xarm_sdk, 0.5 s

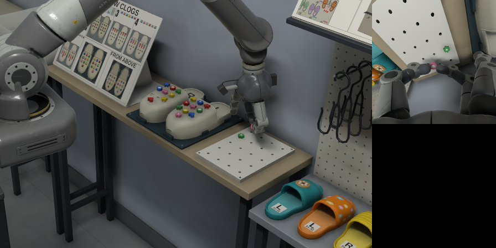R 688 -104 60, 11 -3 -99, 35 94 1, 11, tips 0 -19 158, 30 101 174, 0 15 160, -30 101 173. Camera -350 -1234 941, 50 71 -50, 83 -56 4
arm.set_servo_cartesian([687.6, -103.6, 59.7, 179.2, 6.4, 159.4])
arm.set_gripper_position(61)
arm.move_thumb(0.0, -19.3, 157.8)
arm.move_index(30.3, 100.6, 173.9)
arm.move_middle(0.0, 14.8, 159.9)
arm.move_ring(-30.3, 101.0, 173.4)

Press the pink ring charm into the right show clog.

arm.set_servo_cartesian([627.0, -22.8, 88.0, 178.8, 5.7, 107.7])
arm.set_gripper_position(0)
arm.move_thumb(0.0, -15.7, 155.8)
arm.move_index(30.3, 100.4, 174.0)
arm.move_middle(0.0, 10.7, 157.9)
arm.move_ring(-30.3, 100.6, 173.6)
